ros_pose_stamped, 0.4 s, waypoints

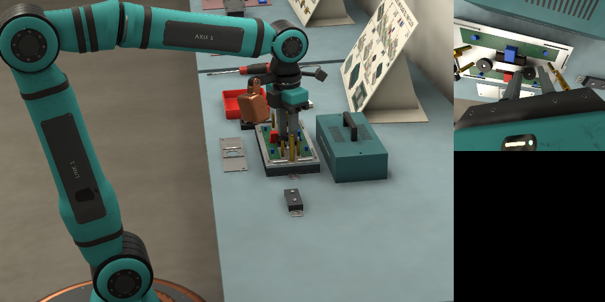R 481 -73 69, 0 0 -100, 8 -100 0, 34. Base. Camera -269 -1447 782, 36 83 -43, 91 -42 -5
pose: {position: {x: 0.4813, y: -0.0726, z: 0.0686}, orientation: {x: 0.999, y: 0.041, z: 0.001, w: 0.001}}
gripper: {position: 0.0340}
base: {forward: 0.0000, left: 0.0000, turn_left: 0.000}

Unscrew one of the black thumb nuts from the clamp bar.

pose: {position: {x: 0.4812, y: -0.0718, z: 0.0682}, orientation: {x: 0.999, y: 0.041, z: 0.001, w: 0.001}}
gripper: {position: 0.0000}
